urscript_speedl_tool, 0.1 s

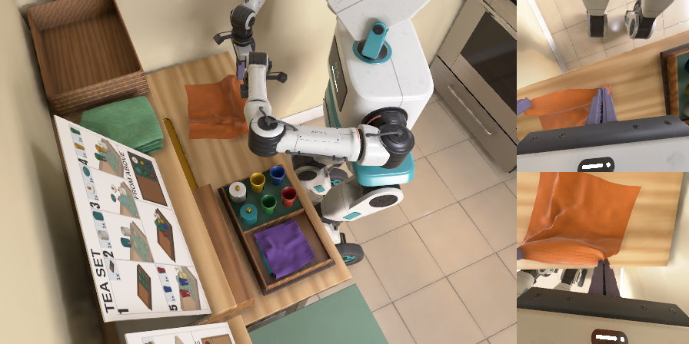R -39 1149 1061, -5 100 -1, -24 0 97, 2. L 7 1148 870, -4 100 -1, 24 0 -97, 2. Base. Camera 1230, 2 87 49, 100 -3 0

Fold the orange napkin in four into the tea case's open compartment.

speedl(in_tool([0.040, -0.038, -0.121, 0.02, 0.01, -0.12]), a=5) # right
rq_move(255) # right
speedl(in_tool([-0.016, 0.034, -0.124, -0.02, -0.03, -0.11]), a=5) # left
rq_move(253) # left
set_base([0.000, 0.000, 0.00])
